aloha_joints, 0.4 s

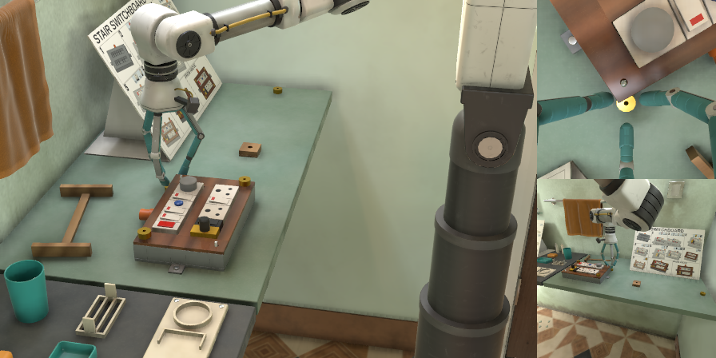R joints 46 37 -66 93 55 -87 21, 564 -200 39, 0 0 -100, 87 49 0, 32, tips 0 -22 199, 19 11 199, -20 11 200. Torso joints 519. Base. Camera 88 1057 779, 19 -85 -49, -98 -21 -1
[0.798, 0.638, -1.151, 1.628, 0.964, -1.519, 0.365, 0.18, 0.000, -0.022, 0.199, 0.019, 0.011, 0.199, -0.020, 0.011, 0.200, 0.519, 0.000, 0.000, 0.000]

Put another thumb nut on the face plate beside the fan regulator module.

[0.774, 0.622, -1.163, 1.580, 0.938, -1.471, 0.348, 0.18, 0.000, -0.023, 0.199, 0.019, 0.011, 0.199, -0.020, 0.012, 0.200, 0.519, 0.000, 0.000, 0.000]
